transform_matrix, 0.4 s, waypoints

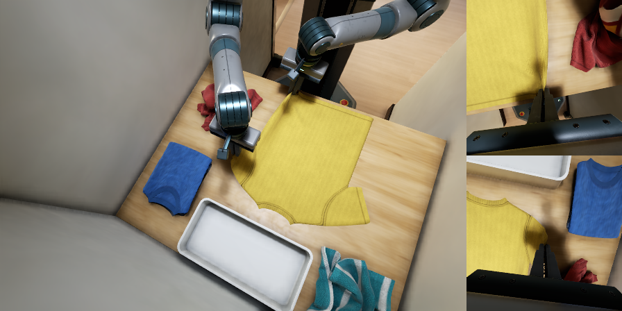R 560 -184 83, 3 -8 -100, -15 -99 8, 3. L 272 -70 40, -2 -13 -99, -15 -98 13, 3. Camera 789 -23 812, -27 -21 -94, -31 94 -12
right matrix: 0.988 -0.152 0.032 0.560 -0.149 -0.985 -0.083 -0.184 0.044 0.077 -0.996 0.083; gripper: 0.003
left matrix: 0.988 -0.150 -0.022 0.272 -0.152 -0.980 -0.131 -0.070 -0.002 0.133 -0.991 0.040; gripper: 0.003

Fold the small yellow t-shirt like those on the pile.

right matrix: 0.988 -0.146 0.058 0.569 -0.135 -0.977 -0.167 -0.122 0.081 0.157 -0.984 0.117
left matrix: 0.988 -0.146 -0.041 0.276 -0.152 -0.954 -0.260 -0.048 -0.001 0.263 -0.965 0.051; gripper: 0.001
